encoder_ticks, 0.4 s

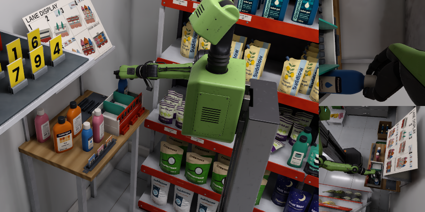R joints -9 56 81 -15 6, 504 -606 1063, 39 -70 -61, 92 35 19, 26, tips 15 25 124, 24 65 125, 6 67 125, -10 43 55. Torso joints 906. Base. Camera 57 1075 2125, 12 -81 -58, -98 -19 7
1943,2691,2965,1877,2115,26,15,25,124,24,65,125,6,67,125,-10,43,55,906,0,0,2048

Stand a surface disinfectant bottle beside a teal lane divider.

1958,2665,2937,1897,2086,11,15,41,120,23,57,123,6,60,122,-10,43,56,906,0,0,2048
